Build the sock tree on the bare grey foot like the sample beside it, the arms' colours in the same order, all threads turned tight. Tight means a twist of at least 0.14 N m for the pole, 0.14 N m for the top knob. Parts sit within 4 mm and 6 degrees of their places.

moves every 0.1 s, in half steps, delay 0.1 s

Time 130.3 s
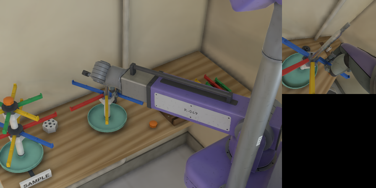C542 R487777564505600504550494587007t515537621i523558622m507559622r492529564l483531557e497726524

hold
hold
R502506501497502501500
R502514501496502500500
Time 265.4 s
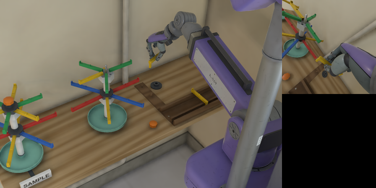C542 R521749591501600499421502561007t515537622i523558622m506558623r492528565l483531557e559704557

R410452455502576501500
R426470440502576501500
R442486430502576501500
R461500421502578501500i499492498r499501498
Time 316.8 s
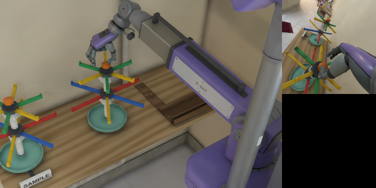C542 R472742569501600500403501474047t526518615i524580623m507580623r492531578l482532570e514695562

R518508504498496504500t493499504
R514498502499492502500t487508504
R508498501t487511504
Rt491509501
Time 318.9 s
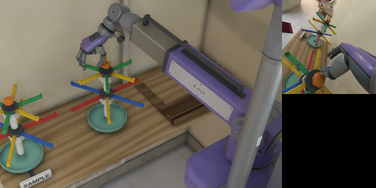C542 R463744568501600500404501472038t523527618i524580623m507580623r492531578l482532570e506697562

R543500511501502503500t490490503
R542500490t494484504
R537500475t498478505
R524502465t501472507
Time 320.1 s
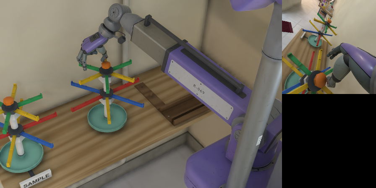C542 R463743566501600502404502472060t497505617i524580623m507580623r492531578l482532570e506696559

R527512527t530498500
R539510515t524496499
R548510502
R549510485t518486500
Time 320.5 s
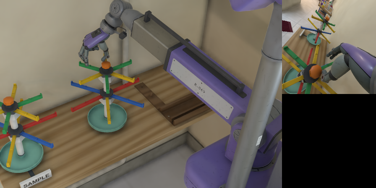C542 R465743573501600501404502473048t516518617i524580623m507580623r492531578l482532570e508696565

R544510471t518480501
R540508474
R538508484
R531508490497500501500t526480502
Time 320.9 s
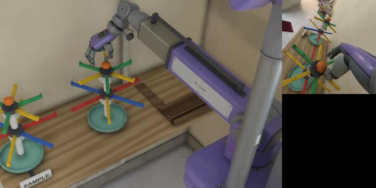C542 R471743571500600501404501473044t508521616i524580623m507580623r492531578l482532570e514696562

R515504500499496502500t496502503
Rt488510504
Rt485511503
Rt490509501
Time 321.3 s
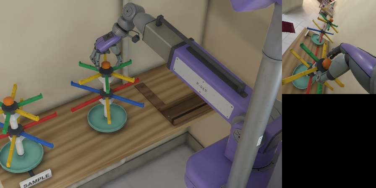C542 R475744570500600500404500471058t525507620i524580623m507580623r492531578l482532570e517698562

Rt494504501
hold
hold
hold
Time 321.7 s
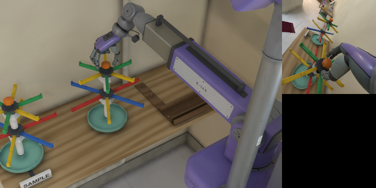C542 R475744570500600500404500471050t515515622i524580623m507580623r492531578l482532570e517698562

R494496495
R483496488
R484496477
R488498468
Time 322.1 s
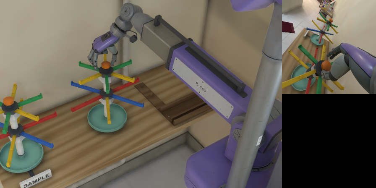C542 R473744568500600500404500471052t515514622i524580623m507580623r492531578l482532570e516697561

R484498467
R471498472t504507499
R461498485t508511499
R454500499497502501500t510517498
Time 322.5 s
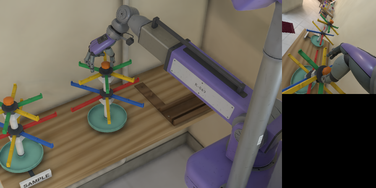C542 R470744564501600501404501471065t508500623i524580623m507580623r492531578l482532570e513697557

R457500514t509524497
R465500524t506532495
R483500529t500536494
R497500527t493537494
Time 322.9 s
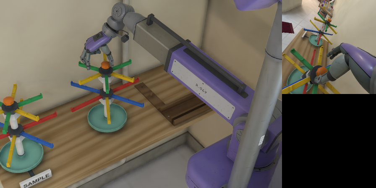C542 R467744569501600500404501472073t527493622i524580623m507580623r492531578l482532570e508697561

R511500520501502503500t488534495
R518500508t483531494
R520498494t483527495
R517498481t483522495
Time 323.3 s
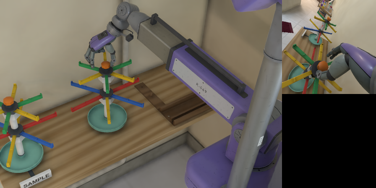C542 R471744571500600500404500473055t527510622i524580623m507580623r492531578l482532570e512698563

R507498470500500500500t486518496
R494496464t488515496
R478496466t492514496
R462496472t498515496
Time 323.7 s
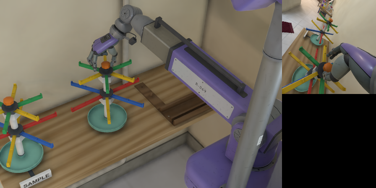C542 R473744566500600500404501474052t507513622i524580623m507580623r492531578l482532570e515698558

R450498484499500502500t503518496
R445500500t506522495
R451500516t506528495
R460502526
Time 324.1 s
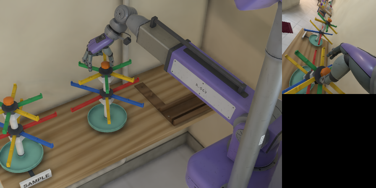C542 R468744566501600500403501475069t513496623i524580623m507580623r492531578l482532570e510697558

R475502531t497536494
R493502530t490538494
R508502521t489537494
R517500510t484534493
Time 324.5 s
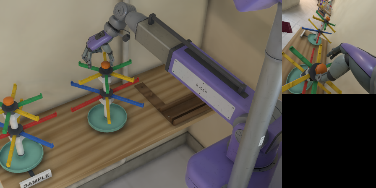C542 R468744571501600500403501474065t526500623i524580623m507580623r492531578l482532570e509698563

R520500494t483530493
R518498480t484525494
R505498469t486521495
R492496464
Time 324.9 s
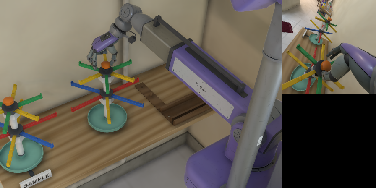C542 R473745568500600500403500474049t511516621i524580623m507580623r492531578l482532570e515698561

R476496465t496517496
R462496472t502518496
R452496485t506520496
R446498498t509525496
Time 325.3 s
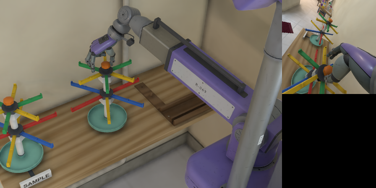C542 R471744565500600500403501475060t500505622i524580623m507580623r492531578l482532570e514698557

R450500513t510529495
R459500523t508534495
R476500529t504537494
R492502527t498539494
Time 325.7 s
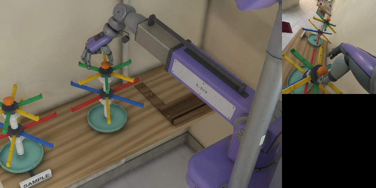C542 R467744569501600500403501475071t519494623i524580623m507580623r492531578l482532570e509697561

R507502518t492538494
R517500506t490535494
R521500492t489532494
R519498482t487527494
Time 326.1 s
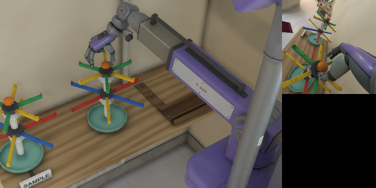C542 R471744571500600500403500474056t521509622i524580623m507580623r492531578l482532570e512698563

R517496486t489523495
R515496496t493519496
R513496501500496500500
R510498502500492500500t498512497
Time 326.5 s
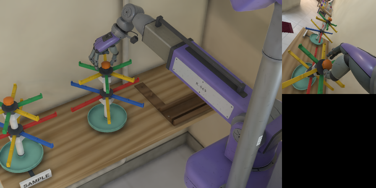C542 R475745569500600500403500474043t510522620i524580623m507580623r492531578l482532570e517698561

R505498502t499508498
Rt501504499
Rt501501500
Rt502499500
Rt502498501
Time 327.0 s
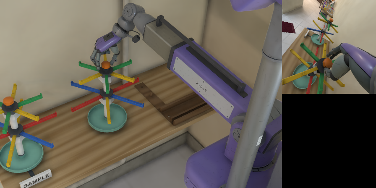C542 R476745569500600500404500471040t511525620i524580623m507580623r492531578l482532570e518698562

Rt502496501
Rt503495501
Rt502493501
R501498498t502494501
R491496496
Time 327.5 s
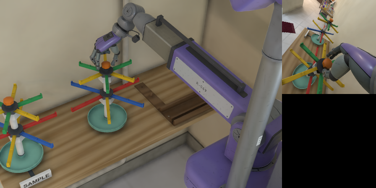C542 R475745569500600500404500471047t514518621i524580623m507580623r492531578l482532570e517698562

R482492492
R485494480t500499500
R491496467
R482498466
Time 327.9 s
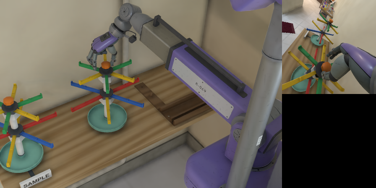C542 R473744567500600500404500471053t512512622i524580623m507580623r492531578l482532570e515697561

R469498471500502500500t505505499
R459500484t508510499
R453500497t510516498
R457500514t510523497
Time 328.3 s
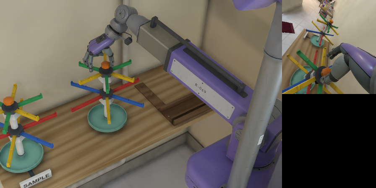C542 R469744565501600501404501472069t511496623i524580623m507580623r492531578l482532570e511697557

R465500524t507531495
R481500529499502502500t500535494
R497500527t496536494
R512500518t490535494
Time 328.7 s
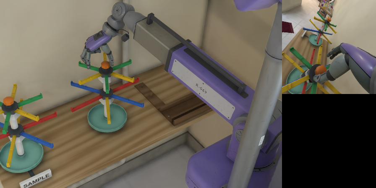C542 R467744570501600500404501472070t531496622i524580623m507580623r492531578l482532570e508697562

R518498508t487532494
R521498492t485527494
R518498480500502500500t484522495
R508496468t486518495
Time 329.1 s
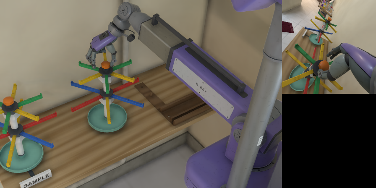C542 R472744570500600500404500473051t524514621i524580623m507580623r492531578l482532570e513698563

R492496464t486516495
R476496465t491515495
R462496472t496516495
R450498484499500502500t501518495
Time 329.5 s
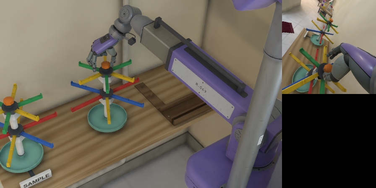C542 R472744565501600500403501474055t506510622i524580623m507580623r492531578l482532570e515698558

R444500499t504523494
R450500515499500502500t504528494
R458502525t502533493
R475502531t496537493
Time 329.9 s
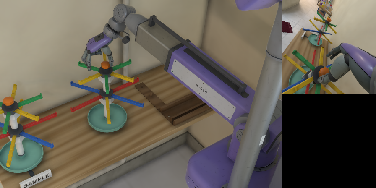C542 R468744567502600500403502475070t518495623i524580623m507580623r492531578l482532570e509697559

R492502532t490539492
R507502523
R516500509t483536492
R519498493t482531492
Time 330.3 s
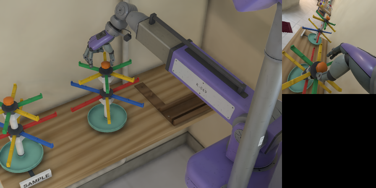C542 R470744571501600500403501475059t526506623i524580623m507580623r492531578l482532570e510697563

R515498481t483527492
R505498469t486523493
R492496464
R475496467t496518494
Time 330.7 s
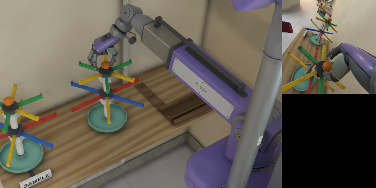C542 R473745567501600500403501475049t506516621i524580623m507580623r492531578l482532570e515698560

R460496471
R448496483t505521494
R444498497t508526494
R449498512t509530493
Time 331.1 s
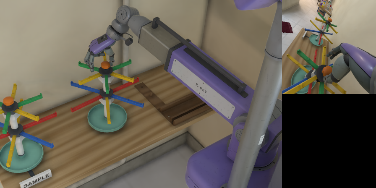C542 R470744565501600500403501476063t503502623i524580623m507580623r492531578l482532570e512698557

R457500523t507535493
R473502527t503538492
R490502526t497540491
R504502520t492540491
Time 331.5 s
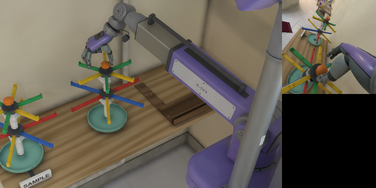C542 R468744570501600500403501475067t523498623i524580623m507580623r492531578l482532570e509697562

R515500507t490537491
R518498490t488533491
R517498481t488529491
R515496485t490525492
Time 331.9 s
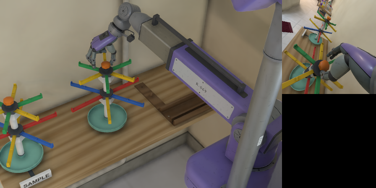C542 R472744570501600500403501475050t516515621i524580623m507580623r492531578l482532570e513698563

R513496495
R511496500500496500500t498518494
R508496501500492500500t500514496
R504496502t501510498
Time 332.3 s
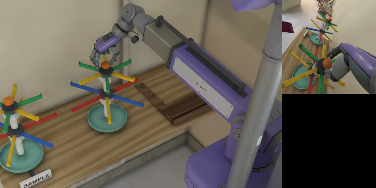C542 R475745569500600500404500473040t509526618i524580623m507580623r492531578l482532570e517698561

Rt502507499
Rt503504500
Rt503502501
Rt503500501
Rt503498501
Rt504497501
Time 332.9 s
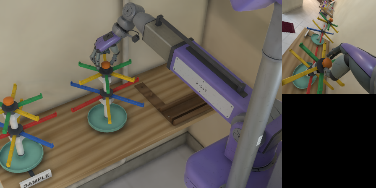C542 R475744570500600500404500471040t512525620i524580623m507580623r492531578l482532570e517698562

Rt504495502
R501498498t503495502
R492496494t501494501
R483494490t499495500
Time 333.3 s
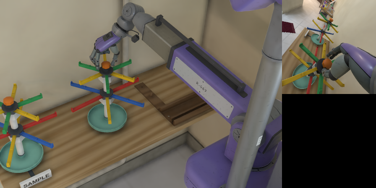C542 R475744569500600500404500471046t516519622i524580623m507580623r492531578l482532570e517698562

R486494478
R490496469
R482498466
R469498471t506505499
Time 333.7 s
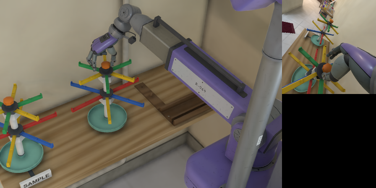C542 R472744566501600500404501471056t508509623i524580623m507580623r492531578l482532570e515697559

R458498481t510509499
R453500497499502502500t512516498
R458500512t511523497
R465500524t507531495
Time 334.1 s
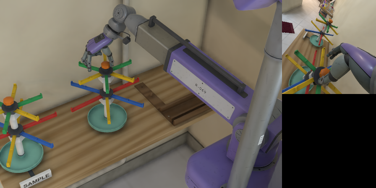C542 R467744566501600501404501472072t516493623i524580623m507580623r492531578l482532570e510697558

R482500529t501535494
R497500527t494538493
R512500518t489535494
R518498508499502502500t486532494
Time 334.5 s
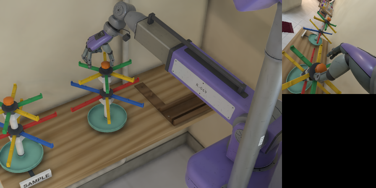C542 R468744571501600500404501472064t532501622i524580623m507580623r492531578l482532570e509697563

R520498494t482527494
R516498479
R506496468t485519495
R492496464t488516495
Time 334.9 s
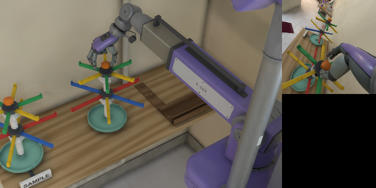C542 R473744568500600500404500473050t518516621i524580623m507580623r492531578l482532570e515698561

R475496467500500500500t492516495
R462496472t498516495
R450498484t502519495
R444500499499500502500t505523494
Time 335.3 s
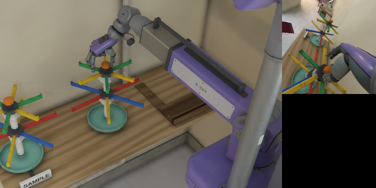C542 R471744564501600500404501474060t506505623i524580623m507580623r492531578l482532570e514697557

R450500515t505529493
R460502526t502534493
R475502531t497537492
R491502531t491539492
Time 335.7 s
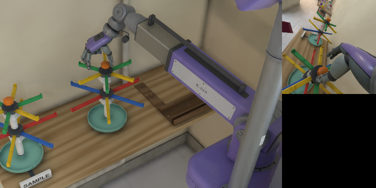C542 R467744568501600500403501474070t524495623i524580623m507580623r492531578l482532570e508697560

R505502522t488538492
R516500509t485535492
R519500493t483531492
R515498481t482527492
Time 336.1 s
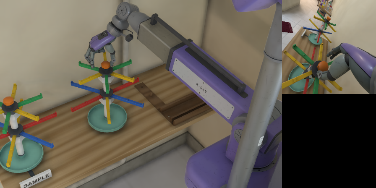C542 R471744571500600500403500474055t525510622i524580623m507580623r492531578l482532570e512698563

R504496471t482523492
R491496465t486520493
R475496467
R459496473
